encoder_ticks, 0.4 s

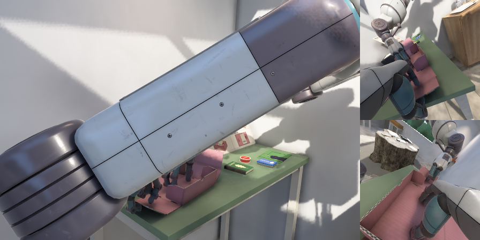R joints 70 34 -88 82 103 -53 -65, 623 -33 822, 0 0 -100, -18 98 0, 80, tips 22 7 153, 30 109 154, 6 107 153. L joints 47 50 -62 95 93 -51 -57, 573 175 818, 1 -7 -100, -15 99 -8, 20, tips 24 -29 134, 25 -84 135, 9 -54 93. Torso joints 564. Base. Camera -67 669 1267, 69 -69 -21, -70 -71 3
2840,2431,1049,2979,3219,1442,1305,80,22,7,153,30,109,154,6,107,153,2577,2622,1346,3130,3103,1463,1400,20,24,-29,134,25,-84,135,9,-54,93,564,0,0,2048

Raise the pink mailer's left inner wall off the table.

2842,2423,1034,2971,3194,1448,1319,83,22,6,153,30,109,155,6,110,155,2595,2614,1346,3147,3087,1452,1436,17,24,-28,134,27,-76,135,9,-55,93,563,0,0,2048
